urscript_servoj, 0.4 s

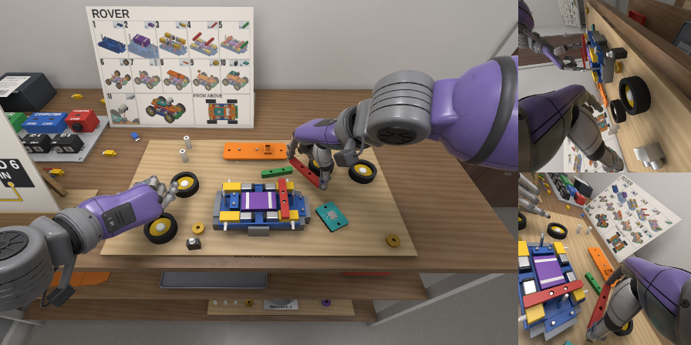R joints 122 52 -105 119 60 -48 43, 498 -95 887, 0 0 -100, 80 60 0, 56, tips 15 -2 125, 15 95 126, 7 44 67, -10 40 59. L joints 92 83 -101 140 -24 -34 23, 450 217 874, 83 22 -50, -26 97 0, 60, tips 15 4 124, 15 -98 125, 6 -44 74, -10 -40 66. Torso joints 381. Base. Head 0 50. Camera 178 0 1256, 64 0 -77, 0 -100 0
servoj([2.1364, 0.9016, -1.8304, 2.0801, 1.0526, -0.8332, 0.7458]) # right
rq_move(107) # right
set_thumb([0.015, -0.002, 0.125]) # right
set_index([0.015, 0.095, 0.126]) # right
set_middle([0.007, 0.044, 0.067]) # right
set_ring([-0.010, 0.040, 0.059]) # right
servoj([1.5974, 1.4542, -1.7698, 2.4352, -0.4121, -0.5994, 0.4096]) # left
rq_move(96) # left
set_thumb([0.015, 0.004, 0.124]) # left
set_index([0.015, -0.098, 0.125]) # left
set_middle([0.006, -0.044, 0.074]) # left
set_ring([-0.010, -0.040, 0.066]) # left
set_torso([0.381])
set_base([0.000, 0.000, 0.0000])
set_head([0.0010, 0.8735])

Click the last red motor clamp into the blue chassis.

servoj([2.1984, 0.6150, -1.7102, 2.2122, 0.9504, -1.2959, 1.3948]) # right
rq_move(146) # right
set_thumb([0.017, 0.034, 0.124]) # right
set_index([0.017, 0.060, 0.126]) # right
set_middle([0.007, 0.044, 0.064]) # right
set_ring([-0.010, 0.042, 0.057]) # right
servoj([1.6016, 1.4582, -1.7679, 2.4386, -0.4055, -0.5970, 0.4055]) # left
set_index([0.015, -0.097, 0.125]) # left
set_middle([0.006, -0.043, 0.074]) # left
set_torso([0.380])
set_base([0.000, 0.000, -0.0001])
